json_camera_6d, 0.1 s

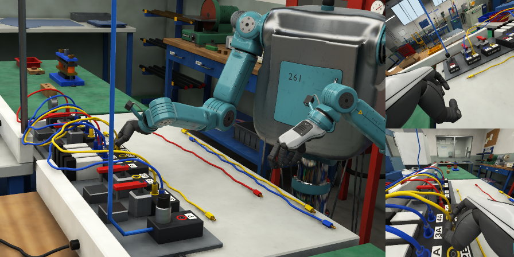R -241 51 1795, -69 70 15, -8 -28 96, 0, tips 19 38 103, 20 53 105, 7 43 66. L 224 100 1444, -21 86 46, 79 -12 60, 16, tips 17 -25 107, 17 -69 108, 7 -43 74. Base. Camera 633, 6 -96 -28
{"right": {"position": [-0.241, 0.051, 1.795], "rotation": [-0.716, -0.653, -0.248, -0.078, -0.278, 0.957], "gripper": 0.000, "thumb": [0.019, 0.038, 0.103], "index": [0.020, 0.053, 0.105], "middle": [0.007, 0.043, 0.066]}, "left": {"position": [0.224, 0.100, 1.444], "rotation": [-0.573, -0.488, 0.658, 0.791, -0.121, 0.599], "gripper": 0.016, "thumb": [0.017, -0.025, 0.107], "index": [0.017, -0.069, 0.108], "middle": [0.007, -0.043, 0.074]}, "base": [0.000, 0.000, 0.000]}

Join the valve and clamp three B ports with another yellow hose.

{"right": {"position": [-0.240, 0.063, 1.798], "rotation": [-0.726, -0.641, -0.249, -0.080, -0.281, 0.956], "gripper": 0.000, "thumb": [0.021, 0.061, 0.090], "index": [0.025, 0.030, 0.090], "middle": [0.007, 0.045, 0.063]}, "left": {"position": [0.223, 0.100, 1.444], "rotation": [-0.573, -0.487, 0.659, 0.791, -0.122, 0.599], "gripper": 0.016, "thumb": [0.017, -0.025, 0.107], "index": [0.017, -0.069, 0.108], "middle": [0.007, -0.043, 0.074]}, "base": [0.000, 0.000, 0.000]}
